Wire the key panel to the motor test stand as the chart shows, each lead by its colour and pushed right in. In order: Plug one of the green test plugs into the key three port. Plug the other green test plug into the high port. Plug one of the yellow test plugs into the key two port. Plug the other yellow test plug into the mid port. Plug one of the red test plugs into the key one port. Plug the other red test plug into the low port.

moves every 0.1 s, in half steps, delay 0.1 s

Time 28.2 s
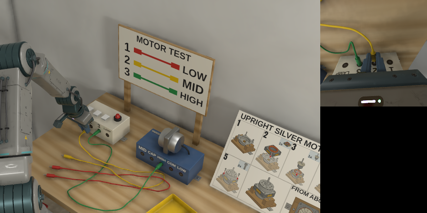C536 R441773565520594528419500558012e408652496

R507500509
R508500512
R509500514
R510500513
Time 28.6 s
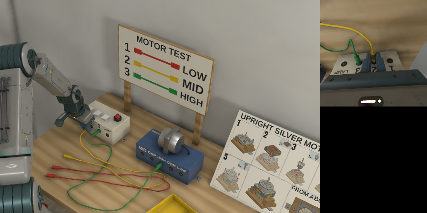C536 R442773566520594527419500558012e409652496

R511500515
R512500518
R514500518
hold
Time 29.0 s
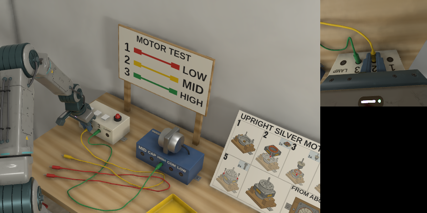C536 R443773568519594527419500558012e410653497

hold
R503502503
R499502497
R498502495
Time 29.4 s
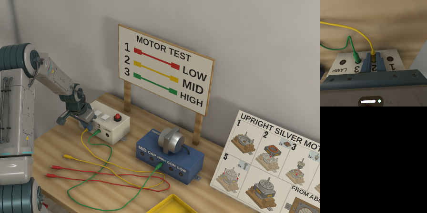C536 R443773568519594527419500558012e410653497

hold
R500500496
hold
R500500496498502499512
hold
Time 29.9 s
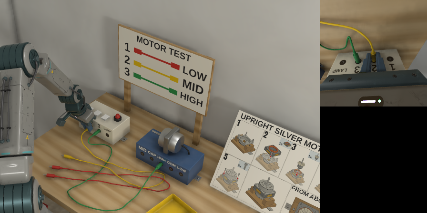C536 R443773568520594528418500558012e410653497

R500500500
hold
hold
hold
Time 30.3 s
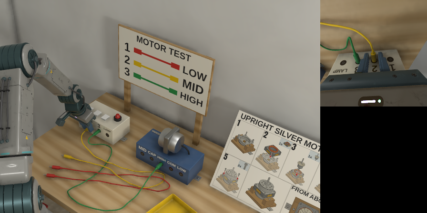C536 R443773567520594527419500559024e409653497

hold
hold
R494484489
R485466477502494501500
R478456462502472501500
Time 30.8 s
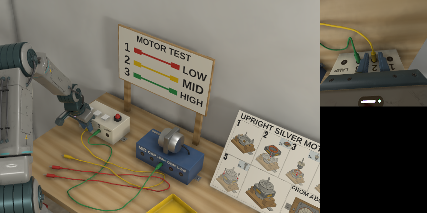C536 R442771566520594528419500558024e408652496

R477460450499448502500
R477472448497434501500
R478484451497428501500
R481492456499426502500
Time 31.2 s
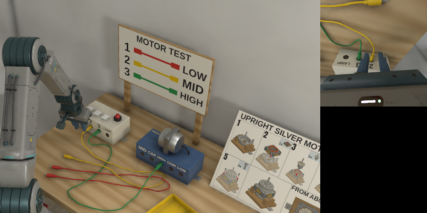C536 R436764556508594533403500522024e419641485

R484496459499424502500
R485498462500424500500
R485500462502426501500
R485502462501426503500
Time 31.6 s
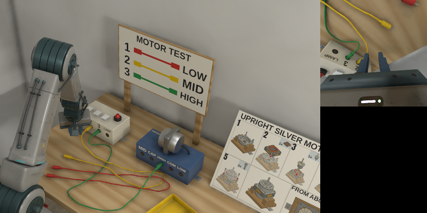C536 R432763547490594532406501467024e440638477

R485504462499426502500
R485508462497426501500
R485512462499428502500
R487520467499436502500
